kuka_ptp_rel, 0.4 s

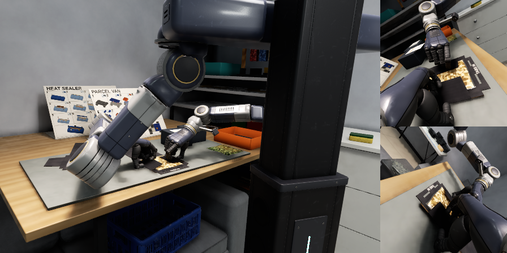R joints 7 60 -82 61 110 -61 -93, 433 134 12, 6 31 -95, -58 79 22, 21, tips 16 21 107, 17 71 107, 6 43 74, -10 40 66, -21 39 59. L joints 90 43 -88 92 91 -74 -56, 399 241 12, -6 -31 -95, -58 79 -21, 22, tips 17 -20 107, 17 -70 106, 6 -44 74, -10 -40 66, -22 -39 59. Torso joints 622. Base. Camera -548 383 363, 93 -30 -20, -30 -95 4

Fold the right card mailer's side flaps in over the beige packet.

R: PTP_REL {A1 2.15, A2 1.37, A3 -1.87, A4 1.67, A5 0.53, A6 0.12, A7 0.29}
R: GRIP(23.3)
R: SET_index({index_x -0.3, index_y 1.4, index_z 0.3})
L: PTP_REL {A1 -3.79, A2 -0.02, A3 -0.08, A4 1.81, A5 -2.95, A6 2.24, A7 4.68}
L: GRIP(22.3)
L: SET_thumb({thumb_x -0.9, thumb_y -1.1, thumb_z -0.6})
L: SET_index({index_x -0.9, index_y -2.4, index_z 0.8})
